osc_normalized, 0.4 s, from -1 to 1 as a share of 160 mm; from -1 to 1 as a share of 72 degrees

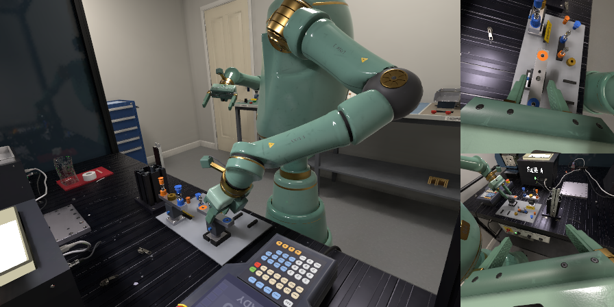R 321 -109 295, 23 82 -53, 97 -19 13, 110. L 245 414 91, 45 -34 -83, -61 -79 0, 42. Base. Camera 109 954 450, 15 -93 -33, -99 -13 -8

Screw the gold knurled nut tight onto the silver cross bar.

[0.000, 0.000, 0.000, 0.000, 0.000, 0.000, -1.00, 0.015, -0.107, 0.143, 0.083, 0.004, -0.107, 0.28, 0.000, 0.000, 0.000]
